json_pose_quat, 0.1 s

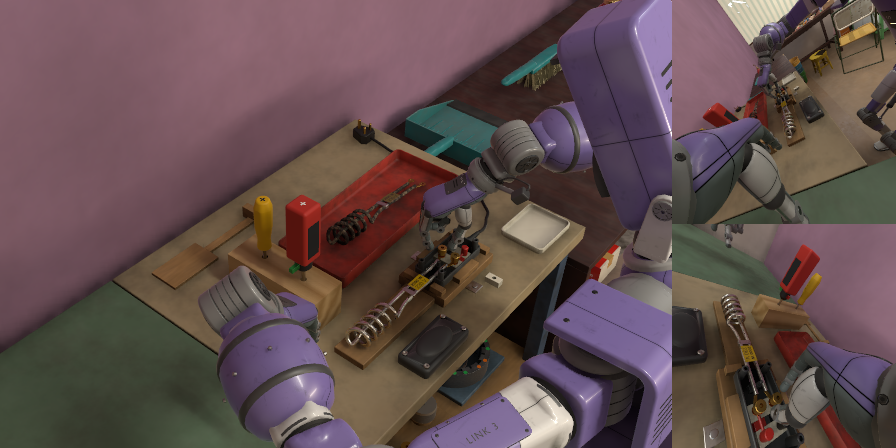R 487 -91 907, 0 1 -100, 73 69 1, 12, tips 15 28 125, 15 65 126, 6 43 74, -10 40 66. L 435 324 984, 1 0 -100, -23 97 0, 66, tips 15 8 124, 16 -102 125, 6 -43 74, -10 -40 66. Base. Camera -154 909 1926, 51 -57 -64, -74 -68 2
{"right": {"position": [0.487, -0.091, 0.907], "rotation": [0.000, 0.396, 0.918, 0.005], "gripper": 0.012, "thumb": [0.015, 0.028, 0.125], "index": [0.015, 0.065, 0.126], "middle": [0.006, 0.043, 0.074], "ring": [-0.010, 0.040, 0.066]}, "left": {"position": [0.435, 0.324, 0.984], "rotation": [0.004, -0.114, 0.994, -0.001], "gripper": 0.066, "thumb": [0.015, 0.008, 0.124], "index": [0.016, -0.102, 0.125], "middle": [0.006, -0.043, 0.074], "ring": [-0.010, -0.040, 0.066]}, "base": [0.000, 0.000, 0.000]}

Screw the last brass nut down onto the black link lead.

{"right": {"position": [0.485, -0.092, 0.908], "rotation": [-0.002, 0.397, 0.918, -0.001], "gripper": 0.011, "middle": [0.006, 0.044, 0.074], "ring": [-0.010, 0.040, 0.067]}, "left": {"rotation": [0.004, -0.114, 0.994, 0.000], "middle": [0.006, -0.044, 0.074]}}
